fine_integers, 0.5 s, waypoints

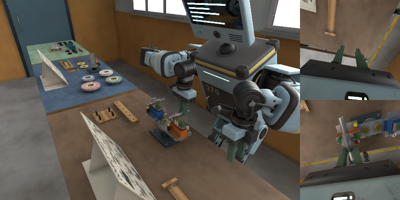R 387 34 198, -1 -1 -100, 0 -100 1, 19. L 453 377 229, 1 0 -100, -100 0 -1, 35. Base. Camera 931 677 701, -44 -77 -47, -86 51 -3
38711,3417,19758,31353,30,-131,1909,45340,37689,22851,-22158,22136,-63,3469,0,0,0

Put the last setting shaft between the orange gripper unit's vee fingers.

38706,3337,17376,31353,25,-96,8,45330,37680,22860,-22155,22135,-64,3469,-5,-14,1
